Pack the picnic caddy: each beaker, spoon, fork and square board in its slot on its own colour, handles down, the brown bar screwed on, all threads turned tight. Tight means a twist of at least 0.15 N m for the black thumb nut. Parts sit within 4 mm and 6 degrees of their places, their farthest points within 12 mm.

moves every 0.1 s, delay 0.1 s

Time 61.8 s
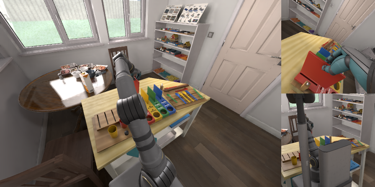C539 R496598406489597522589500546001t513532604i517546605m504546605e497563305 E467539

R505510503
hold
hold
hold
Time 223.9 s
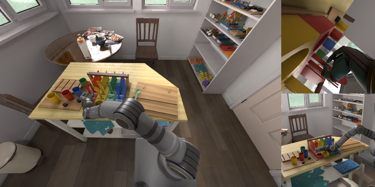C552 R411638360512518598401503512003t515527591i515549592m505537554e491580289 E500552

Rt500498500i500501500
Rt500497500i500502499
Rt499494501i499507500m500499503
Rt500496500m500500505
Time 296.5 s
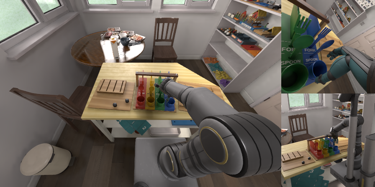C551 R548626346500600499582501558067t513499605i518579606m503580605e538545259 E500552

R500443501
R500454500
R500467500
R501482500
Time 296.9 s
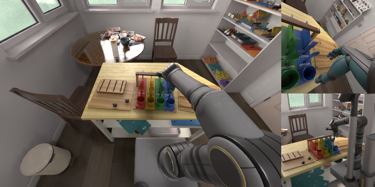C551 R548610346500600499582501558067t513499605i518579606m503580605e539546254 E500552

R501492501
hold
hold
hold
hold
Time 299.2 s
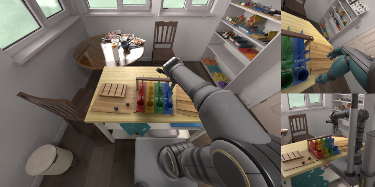C552 R553603345500600498582501557067t513499605i518579606m503580605e544542252 E500552

R501474501e500474501
R500476501e500474501
R500481501e500474502
hold
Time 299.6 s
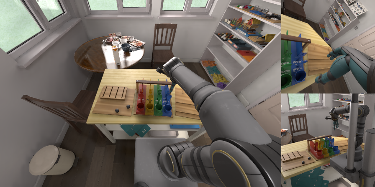C552 R550605346500600499582501558067t513499605i518579606m503580605e542543253 E500552

hold
hold
hold
hold
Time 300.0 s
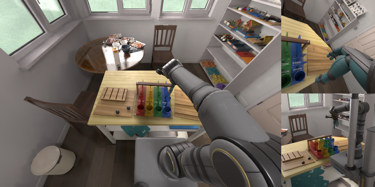C552 R550610344500600499581501559067t513499605i518579606m503580605e543548251 E500552

B501500500
B509505500
B522512500
B536519500
B542522499
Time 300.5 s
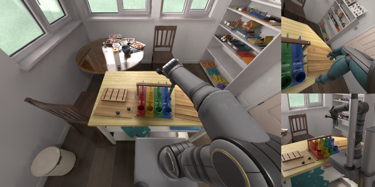C552 R547610348500600499581501559067t513499605i518579606m503580605e539548258 E500552

B540520499
B529515500
hold
hold
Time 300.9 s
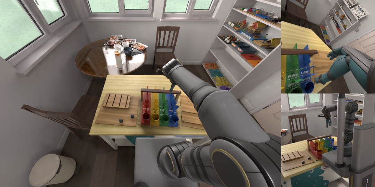C551 R548610348500600498582501558067t513499605i518579606m503580605e541548254 E500552

hold
hold
hold
hold
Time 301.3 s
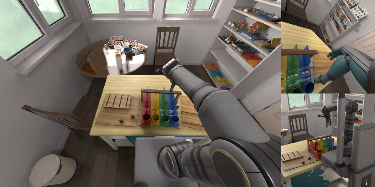C551 R549610346500600499582501558067t513499605i518579606m503580605e541548254 E500552

hold
Rt500501500i500499500m500497500
R499501501500499500500t500507500i500493500m500492500
R495503504499496499500t500510500i500489500m500488500
R490507506498492498500t500510500i500490500m500489500
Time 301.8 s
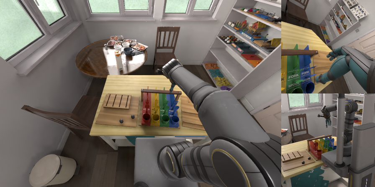C551 R549604344500600499581501559060t513503605i518576606m503575605e541542251 E500552

R482511510497487496500t500508500i500497500m500495500
R475515513496483495500t500502500i500496500m500497500
R470518515496479495500t500502500
R467519516496477495500t500503499m500498499
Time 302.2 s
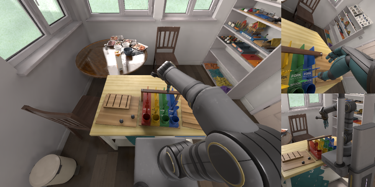C551 R541609348506600495569500572044t513511605i518567606m503567605e540541256 E500552

R467520514496477495500t501518497i499489498m500493499
R467519513496477496500t500502500i500498500m500499500
R467519511496477496500t500497500i500502500m500501501
R467519509497476497500
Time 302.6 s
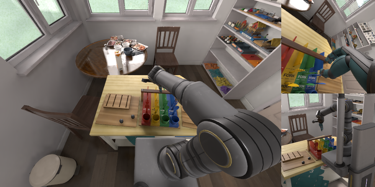C551 R530615352514599493547500588034t513517604i518563605m503564605e538541262 E500552

R467520507497476498500i500503500
R468520505497477499500
R468519503497477499500
R468519501498477500500
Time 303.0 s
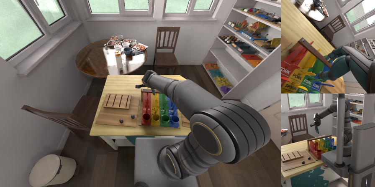C551 R520621354518598493525502597041t513512604i518566605m503566606e537541265 E500552

R469519499498476501500
R470520497498476501500
R470520494498476502500
R470520492498476503500
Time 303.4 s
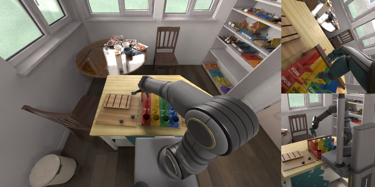C551 R510628353519598496497505600041t513512604i518566605m503566606e535542268 E500552

R471521489498477504500
R473523487498477504500
R474528485498477505500
R474533483498478506500
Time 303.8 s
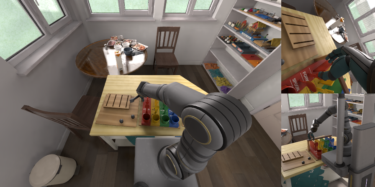C551 R500635349516599498470507595041t513512604i518566605m503566606e534542270 E500552

R475539480498478507500
R475542478499478507500
R477545477499478508500
R478545476499479508500
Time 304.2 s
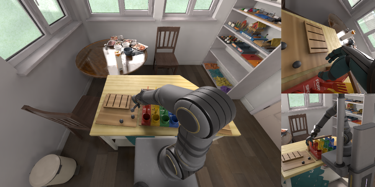C551 R490650342508600500443505582041t513512604i518566605m503566606e530544277 E500552

R482539479499483508500
R487531483499487506500
R492519490500492504500
R496510495
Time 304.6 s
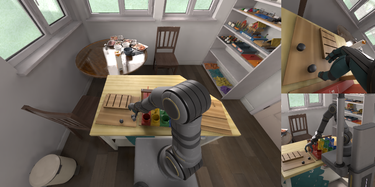C552 R484661336501600500430501572041t513512604i518566605m503566606e526547283 E500552

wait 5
R501499500
hold
hold
R501499500
hold
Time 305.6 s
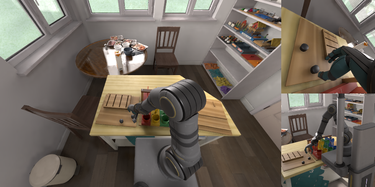C551 R484663335500600501429500570041t513512604i518566605m503566606e524548285 E500552

hold
R500506501
R500514502499500501500
R499524502
R499530502
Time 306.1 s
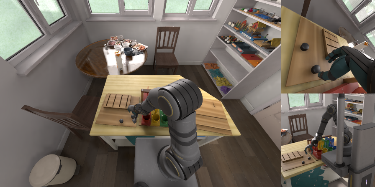C551 R483665335500600500429500570041t513512604i518566605m503566606e523549286 E500552

R499530501
R500526501
R501519501
R501512501
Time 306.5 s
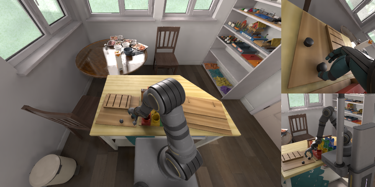C552 R483675335500600499429500570041t513512604i518566605m503566606e517555293 E500552

R501506501
hold
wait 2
Rt500504500i500497500m500497500
Rt500506500i500495500m500494500
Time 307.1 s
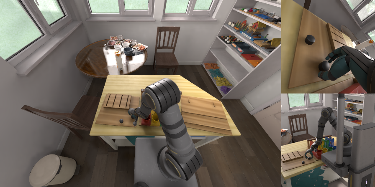C552 R483677336500600500429500570040t513513604i518566605m503565606e515557295 E500552

R500500500i500495500
Rt500504500i500495500m500494500
Rt500504500i500495500m500494500
Ri500495500m500494500
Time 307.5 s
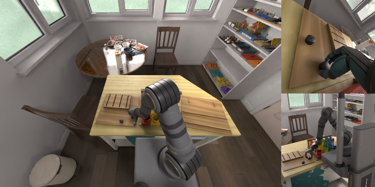C552 R483677336500600500429500570028t513518604i518559605m503558606e515557295 E500552

Rt500504500i500494500m500494500
Rt500501500i500494500m500499499
Rt499500500i500498500m500498499
Rt500505499i500498499m500498499
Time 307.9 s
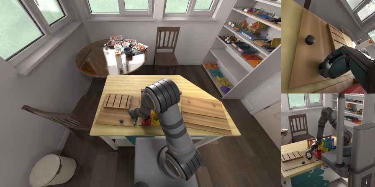C552 R483677336500600500429500570024t513519605i518555606m503555606e515557295 E500552

Rt501510498i500496498m501496499
Rt501509498
Rt501509498
Rm500496499
